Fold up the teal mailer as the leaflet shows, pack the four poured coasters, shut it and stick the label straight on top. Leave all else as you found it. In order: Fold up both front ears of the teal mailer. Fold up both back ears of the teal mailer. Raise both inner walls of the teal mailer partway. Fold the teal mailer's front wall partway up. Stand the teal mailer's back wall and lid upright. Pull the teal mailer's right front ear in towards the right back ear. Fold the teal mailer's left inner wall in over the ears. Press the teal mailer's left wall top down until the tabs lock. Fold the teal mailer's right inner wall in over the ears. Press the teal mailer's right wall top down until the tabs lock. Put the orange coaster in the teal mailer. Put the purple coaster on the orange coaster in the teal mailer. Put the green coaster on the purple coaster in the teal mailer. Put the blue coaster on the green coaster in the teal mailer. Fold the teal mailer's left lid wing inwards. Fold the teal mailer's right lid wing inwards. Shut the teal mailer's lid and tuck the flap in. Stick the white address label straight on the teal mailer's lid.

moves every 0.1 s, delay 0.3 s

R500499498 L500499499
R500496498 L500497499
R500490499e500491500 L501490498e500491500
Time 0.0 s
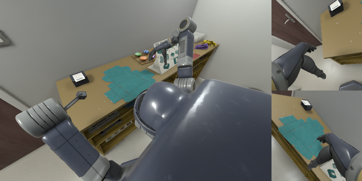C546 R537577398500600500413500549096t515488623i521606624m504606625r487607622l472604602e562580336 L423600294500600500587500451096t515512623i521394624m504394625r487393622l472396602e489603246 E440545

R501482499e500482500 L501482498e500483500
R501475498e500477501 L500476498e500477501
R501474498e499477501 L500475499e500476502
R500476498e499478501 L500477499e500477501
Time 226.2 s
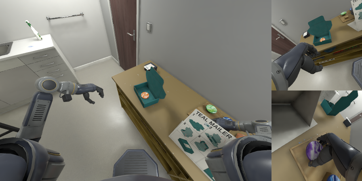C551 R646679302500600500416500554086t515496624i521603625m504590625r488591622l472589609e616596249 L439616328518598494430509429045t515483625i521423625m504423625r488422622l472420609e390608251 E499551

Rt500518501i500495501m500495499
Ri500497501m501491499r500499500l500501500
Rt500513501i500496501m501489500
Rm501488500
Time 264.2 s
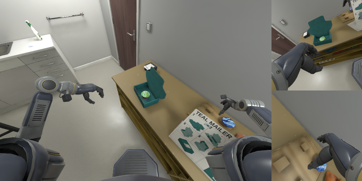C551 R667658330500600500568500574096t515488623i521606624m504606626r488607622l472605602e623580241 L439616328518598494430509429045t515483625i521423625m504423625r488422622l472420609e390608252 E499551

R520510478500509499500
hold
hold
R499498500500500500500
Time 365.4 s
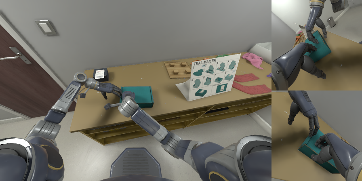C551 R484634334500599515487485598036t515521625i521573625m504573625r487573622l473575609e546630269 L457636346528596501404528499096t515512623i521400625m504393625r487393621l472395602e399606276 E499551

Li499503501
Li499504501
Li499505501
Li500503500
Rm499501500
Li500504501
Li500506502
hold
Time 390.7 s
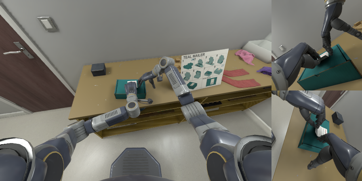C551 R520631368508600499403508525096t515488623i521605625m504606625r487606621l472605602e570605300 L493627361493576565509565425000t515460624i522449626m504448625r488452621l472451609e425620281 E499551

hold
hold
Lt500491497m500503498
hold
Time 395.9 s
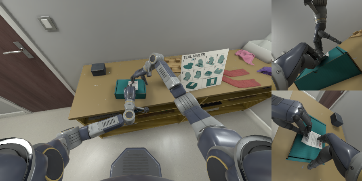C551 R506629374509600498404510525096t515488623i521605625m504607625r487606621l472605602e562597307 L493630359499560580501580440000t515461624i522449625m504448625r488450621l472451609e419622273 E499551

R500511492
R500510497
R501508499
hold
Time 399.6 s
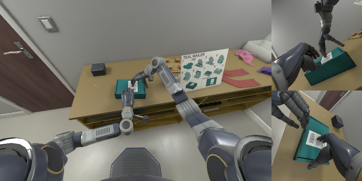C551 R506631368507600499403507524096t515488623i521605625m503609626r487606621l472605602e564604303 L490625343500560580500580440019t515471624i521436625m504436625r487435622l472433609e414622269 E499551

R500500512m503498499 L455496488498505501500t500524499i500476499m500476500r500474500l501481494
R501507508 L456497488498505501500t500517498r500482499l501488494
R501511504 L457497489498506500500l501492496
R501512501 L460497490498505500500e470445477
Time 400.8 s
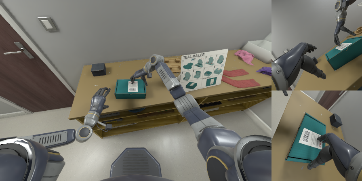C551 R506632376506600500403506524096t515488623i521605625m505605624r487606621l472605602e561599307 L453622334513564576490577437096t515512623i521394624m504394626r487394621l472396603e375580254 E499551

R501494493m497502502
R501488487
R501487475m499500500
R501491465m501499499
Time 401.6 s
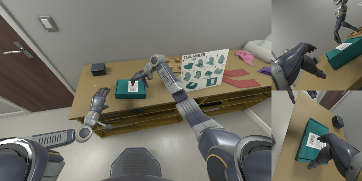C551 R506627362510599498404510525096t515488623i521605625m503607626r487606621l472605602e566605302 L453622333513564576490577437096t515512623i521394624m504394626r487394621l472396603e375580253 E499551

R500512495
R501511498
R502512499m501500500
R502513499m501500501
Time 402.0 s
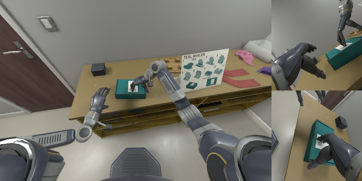C551 R507631355510599497404510525096t515488623i521605625m503607625r487606621l472605602e568609297 L453622333513564576490577437096t515512623i521394624m504394626r487394621l472396603e375580253 E499551

R502513499
hold
hold
R501510499m500500503
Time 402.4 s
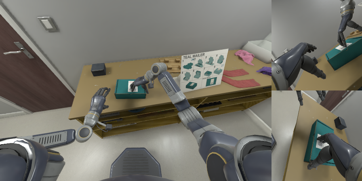C551 R506632356507600500403507525096t515488623i521605625m504606624r487606621l472605602e568611296 L453622334513564576490577437096t515512623i521394624m504394626r487394621l472396603e375580254 E499551

R501502499
R501491498
R502474497498501497500
R507460496499503499500
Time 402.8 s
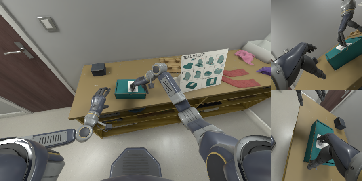C551 R506632356506600500403506525096t515488623i521605625m504606624r487606621l472605602e568611296 L453622334513564576490577437096t515512623i521394624m504394626r487394621l472396603e375580254 E499551

R523466493498508503500m500500499
R539480492498513506500
R547491492498516507500
R548496492498517508500
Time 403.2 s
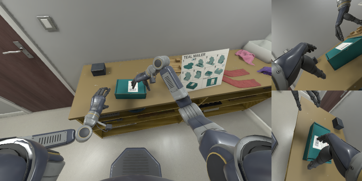C551 R509620354508600497404508528096t515488623i521605625m504607627r487606621l472605602e569607298 L453622333513564576490577437096t515512623i521394624m504394626r487394621l472396603e376580253 E499551

R547497492498517508500
R547497492498516508500e515511476
R547497492497516508500
R544497493498515507500
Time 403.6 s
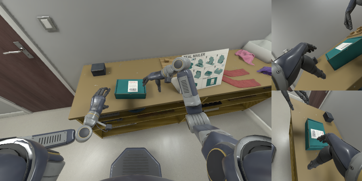C551 R531616351493600494415498553096t515488623i521605625m504607626r487606621l472605602e577615287 L453622333513564576490577437096t515512623i521394624m504394626r487394621l472396603e375580253 E499551

R527498495499510504500
hold
hold
hold
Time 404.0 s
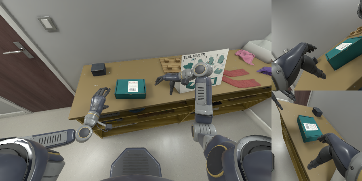C551 R547615349482598494428491569096t515488623i521605625m504607626r487606621l472605602e581618280 L453622333513564576490577437096t515512623i521394624m504394626r487394621l472396603e375580254 E499551

hold
hold
L501499499
L501499499
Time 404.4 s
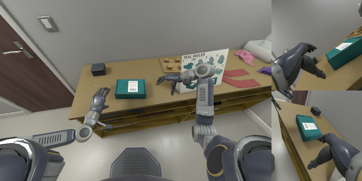C551 R547615348482598494429492570096t515488623i521605625m504607626r487606621l472605602e581618279 L453622333513564576490577437096t515512623i521394624m504394626r487394621l472396603e375580253 E499551

L501499499
hold
hold
hold
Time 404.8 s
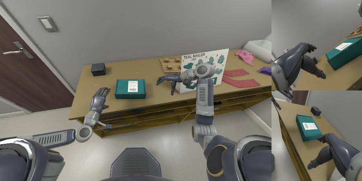C551 R547615348482598494429492570096t515488623i521605625m504607626r487606621l472605602e581618279 L453622333512564576490577437096t515512623i521394624m504394626r487394621l472396603e375580254 E499551

hold
hold
hold
hold
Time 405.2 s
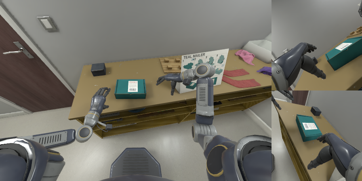C551 R547615348482598494429492570096t515488623i521605625m504607626r487606621l472605602e581618279 L453622333513564576490577437096t515512623i521394624m504394626r487394621l472396603e375580254 E499551

done
